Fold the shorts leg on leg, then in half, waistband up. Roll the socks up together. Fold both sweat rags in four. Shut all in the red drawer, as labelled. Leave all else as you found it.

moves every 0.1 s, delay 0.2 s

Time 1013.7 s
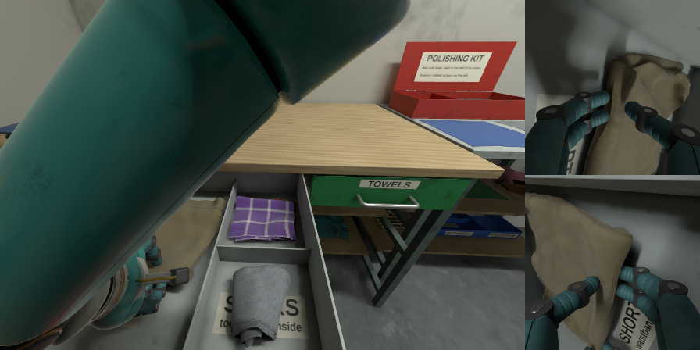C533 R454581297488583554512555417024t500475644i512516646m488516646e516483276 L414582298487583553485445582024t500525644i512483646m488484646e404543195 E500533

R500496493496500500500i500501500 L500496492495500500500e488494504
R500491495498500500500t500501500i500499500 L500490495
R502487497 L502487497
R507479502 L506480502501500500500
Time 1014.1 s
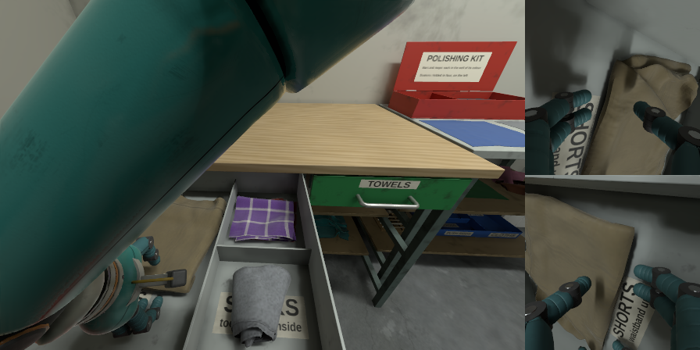C533 R454580294488587548512550414047t500467645i512532646m488531646e517482277 L414581295487587548485450585047t500532645i512469647m488469646e399540197 E500533

R510476506501500500500e508477508 L509476505
R507484505 L507483505501500500500
R502495502
hold
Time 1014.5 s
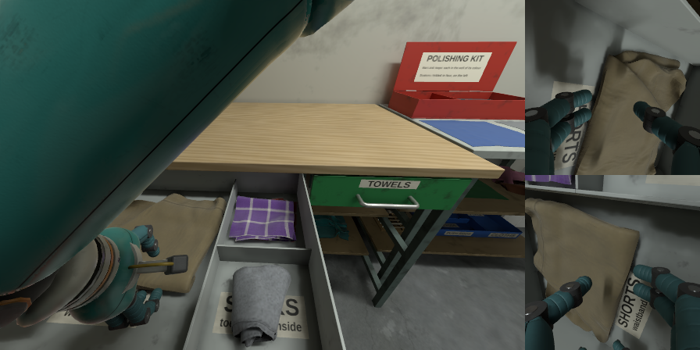C533 R456572294488587548512550414046t500468645i512531646m488531646e520475280 L416573296487586548485450585046t500532645i512469647m488468646e398540199 E500533

hold
hold
hold
R502493502
R505485503501500500500
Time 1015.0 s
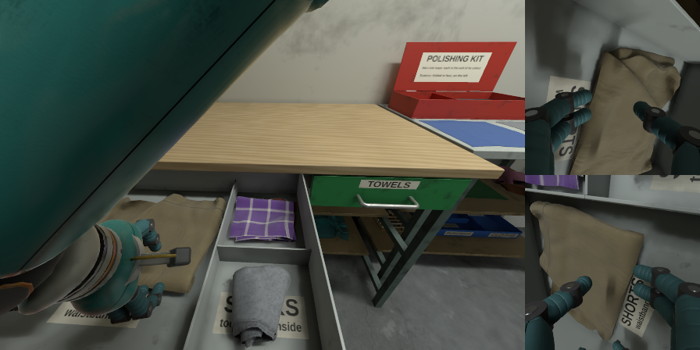C533 R457570295488587549512550414046t500468645i512531646m488531646e520474280 L417572296487586549485450585046t500532645i512469647m488468646e398540200 E500533

R509477505
R513473506
R517473506500501499500
R519476505499501499500
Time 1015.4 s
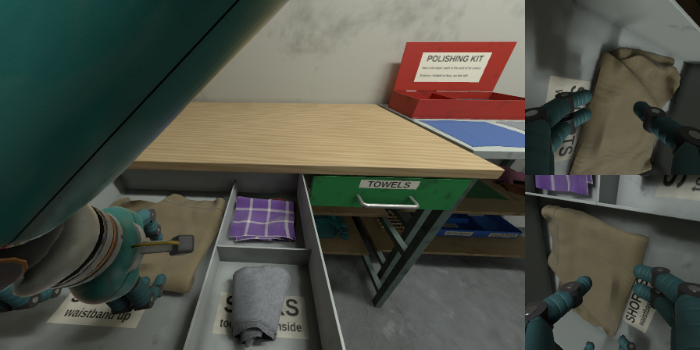C533 R459565296488586549512551415046t500468645i512531646m488531646e523469282 L417572296487586549485450585046t500532645i512469647m488468646e398540200 E500533

R522479504499502500500
R526480504498502500500
R528481504498502499500
R530482503498502499500
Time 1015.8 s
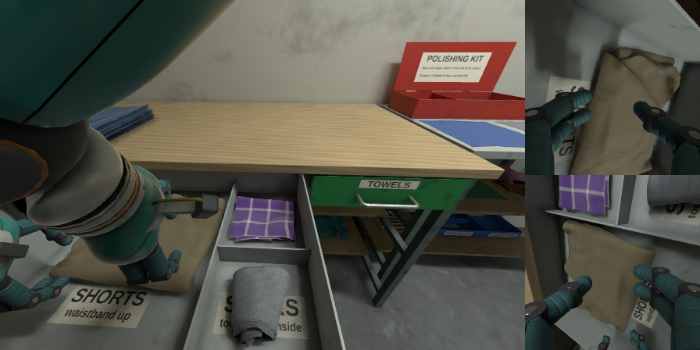C533 R467554298489587549511550414046t500468645i512531646m488531646e531459285 L417572296487586549485450585046t500532645i512469647m488468646e398540200 E500533

R531484502e527479504
R532485502499502500500
R533487502498503499500
R533488502
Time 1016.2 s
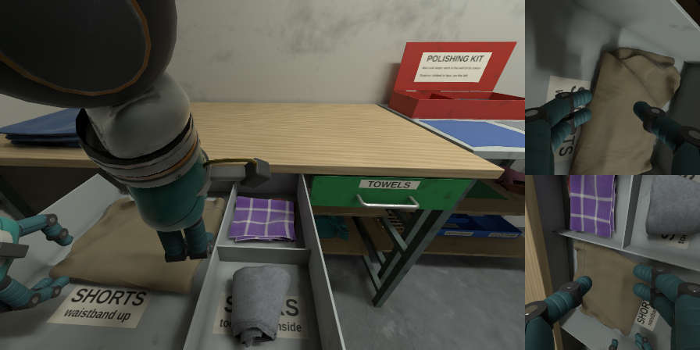C533 R480546299491588547509548413046t500468645i512531646m488531646e543450287 L417572296487586549485450585046t500532645i512469647m488468646e398540200 E500533

R532489501499502499500
R531490501499502499500
R531490501499502499500
R532491501499502500500
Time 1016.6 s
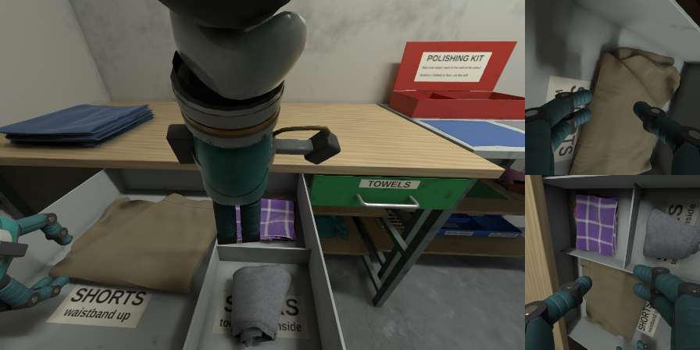C533 R493540299493589546506546411046t500468645i512531646m488531646e555443287 L415571296487586549485450585046t500532645i512469647m488468646e396540200 E500533

R533492501498502500500
R533493500498502499500
R533493500499502499500
R532494500499502499500
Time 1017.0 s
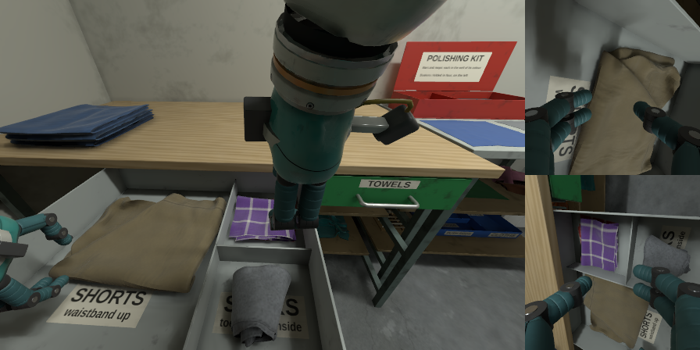C533 R508536299495590544504544410046t500468645i512531646m488531646e569439284 L415571296487586549486450585046t500532645i512469647m488468646e397540200 E500533

R527496500499502499500e522492490
R519498500e515494492
R510499500500501500500e508497496
hold
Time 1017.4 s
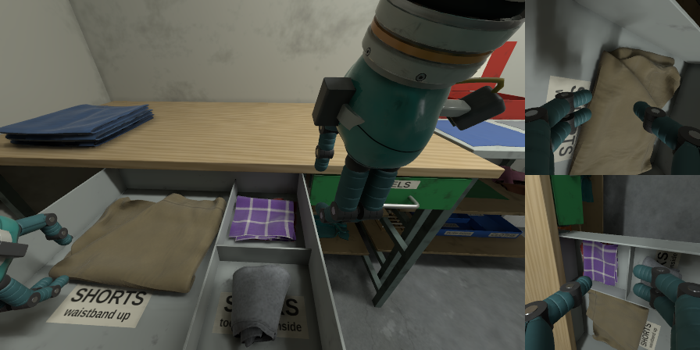C533 R522533299497590543502543410046t500468645i512531646m488531646e582434279 L415571296487586549486450585046t500532645i512469647m488468646e397539200 E500533

hold
hold
hold
B500497500
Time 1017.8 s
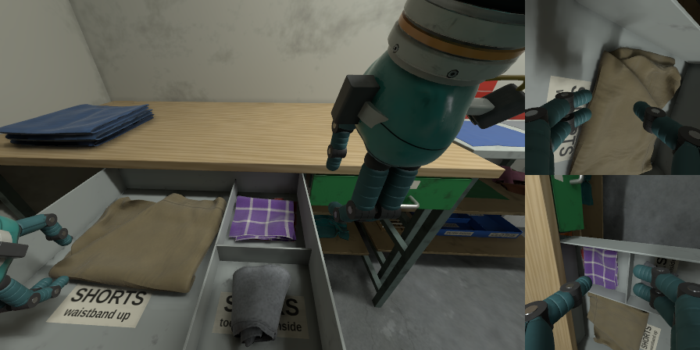C533 R524533299497590543501543410046t500468645i512531646m488531646e583434279 L415571296487586549485450585046t500532645i512469647m488468646e396540200 E500533

B500492500
B499486500
B499480500
B499475500
